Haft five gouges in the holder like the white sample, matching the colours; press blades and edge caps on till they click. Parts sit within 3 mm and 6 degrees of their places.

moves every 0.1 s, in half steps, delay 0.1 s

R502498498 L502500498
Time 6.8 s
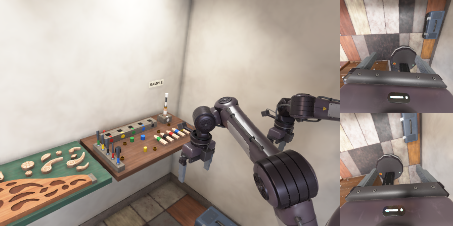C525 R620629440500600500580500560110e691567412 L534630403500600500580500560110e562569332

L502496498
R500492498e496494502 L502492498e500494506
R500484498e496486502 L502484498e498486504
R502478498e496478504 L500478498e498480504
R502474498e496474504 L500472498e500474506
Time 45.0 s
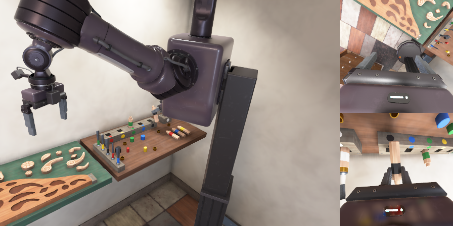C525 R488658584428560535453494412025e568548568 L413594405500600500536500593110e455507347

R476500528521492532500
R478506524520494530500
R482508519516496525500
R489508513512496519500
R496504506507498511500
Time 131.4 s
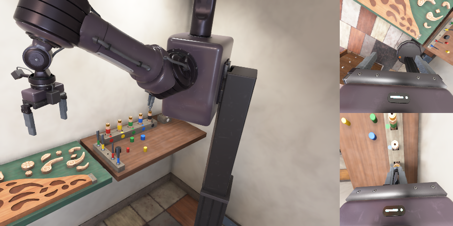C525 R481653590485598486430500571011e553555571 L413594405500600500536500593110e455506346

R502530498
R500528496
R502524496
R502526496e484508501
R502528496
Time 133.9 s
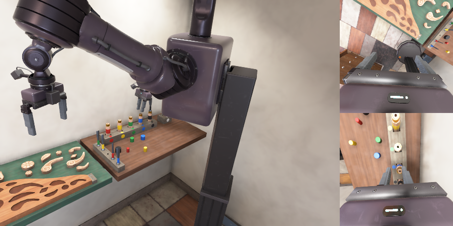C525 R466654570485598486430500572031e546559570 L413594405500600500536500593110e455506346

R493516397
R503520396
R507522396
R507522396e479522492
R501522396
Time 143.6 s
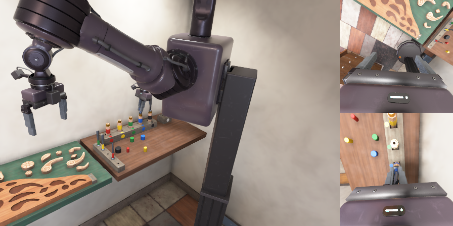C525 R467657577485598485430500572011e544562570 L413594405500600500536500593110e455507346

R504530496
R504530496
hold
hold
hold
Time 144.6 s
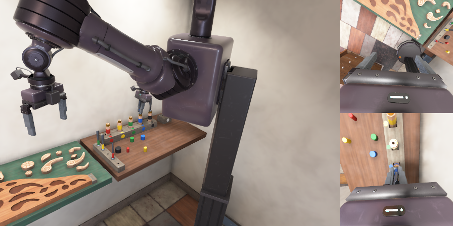C525 R466658577485598485430501572011e543563569 L412594405500600500536500593110e455507347

hold
hold
R502496498
R502484498
R498472496
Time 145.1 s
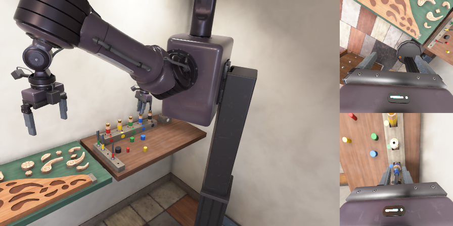C525 R467658576486598485430501572031e544563569 L413594405500600500536500593110e455507346

R485470483
R469476465
R450486446
R440494429502500500496e449518492
R439498417e445518489
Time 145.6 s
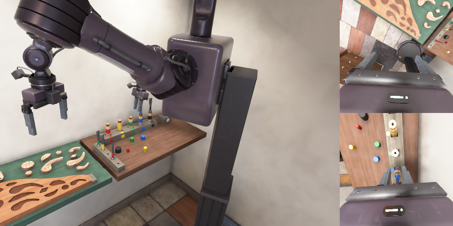C525 R460653570485598485431501572031e540563569 L413594405500600500536500593110e455507346

R445502411
R455510408
R462514406
R463520409
R461526410
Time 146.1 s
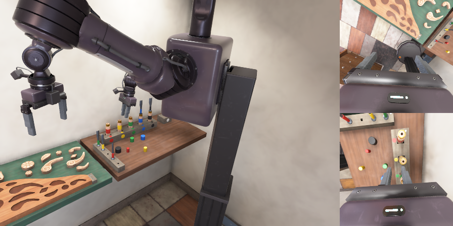C525 R445655546485598486431500572027e527570565 L413594405500600500536500593110e456507346

R457532414
R450534420
R442538429
R435540436
R431538442
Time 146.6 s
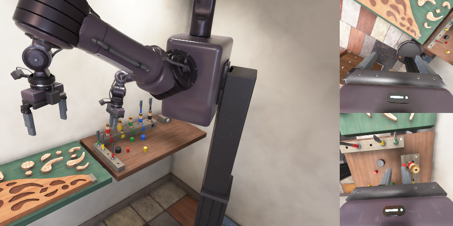C525 R432664523486598486431500572027e511578554 L413594405500600500536500593110e455507346

R434532446500500502500
R451522458
R470512471
R487504487
hold
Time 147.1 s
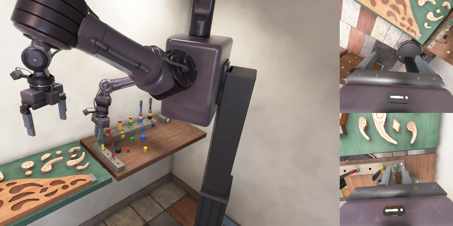C525 R416672510485598486430500572027e495581539 L412594404500600500536500593110e456507346

hold
hold
R504498500
hold
hold
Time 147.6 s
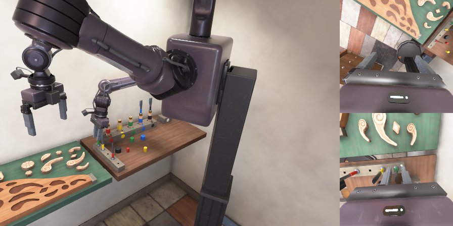C525 R416672510485598486430500572027e495581539 L413594405500600500536500593110e456507346

hold
hold
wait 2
R504498504
hold
R504498502
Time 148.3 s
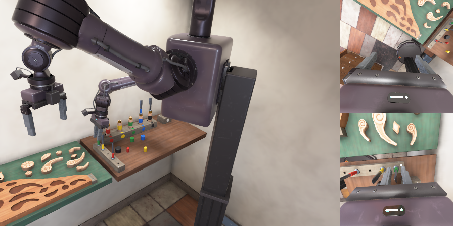C525 R416672510485598486431500572027e495581539 L413594405500600500536500593110e456507346

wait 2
R506508500
R508516503
R506524502
R502526500
R504524498
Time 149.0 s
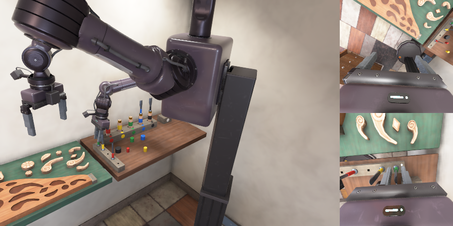C525 R416675511485598486430500572027e495583538 L413594405500600500536500593110e456507346

R504518500
R504510500
hold
hold
R504498502500500500473
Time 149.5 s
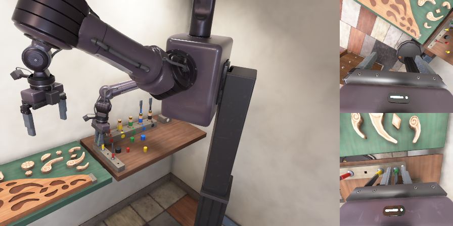C525 R417680510485598486430500572027e495584536 L413594405500600500536500593110e456507346

hold
hold
hold
hold
hold
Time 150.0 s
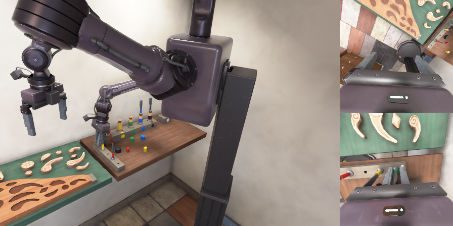C525 R417680510485598486431500572012e495584536 L413594405500600500536500593110e456507346

hold
hold
R502494500
R502482500
R502468500
R504454500
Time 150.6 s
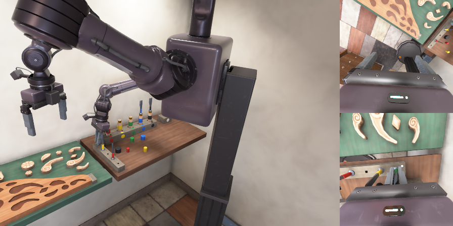C525 R416678510485598486430500572010e495584537 L413594405500600500536500593110e456507346

R506444502e500478520
R511434511e506472529
R522430526
R538434547
R555442565
